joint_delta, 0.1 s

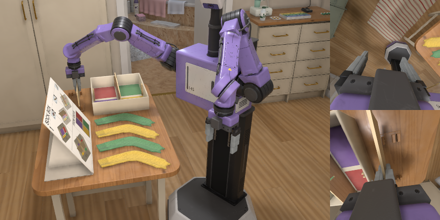R joints 134 20 -56 82 52 -70 -109, 383 -651 100, 0 0 -100, 84 -54 0, 9. L joints 170 -19 -24 117 45 -75 -13, 412 325 220, 0 0 -100, 0 -100 0, 94. Torso joints 651. Base. Camera 1264 917 917, -61 -62 -48, -71 71 -1

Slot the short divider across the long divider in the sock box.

R535478471484504430536491 L499500500500500501499500
